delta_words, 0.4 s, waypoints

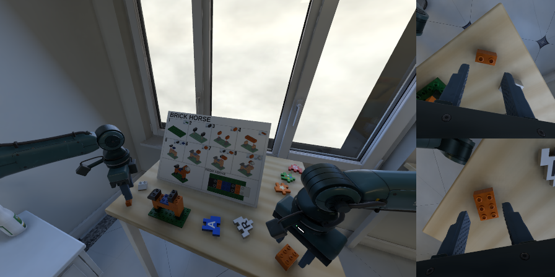R 199 389 166, 0 100 0, -52 0 85, 46. L -276 390 341, 0 100 -1, -38 1 93, 46. Base. Camera 448, 0 48 88, 100 0 0

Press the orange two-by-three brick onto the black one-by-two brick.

R left 8 down 43 near 4 tipaway 0 L left 10 down 40 near 7 tipaway 0 B500500500
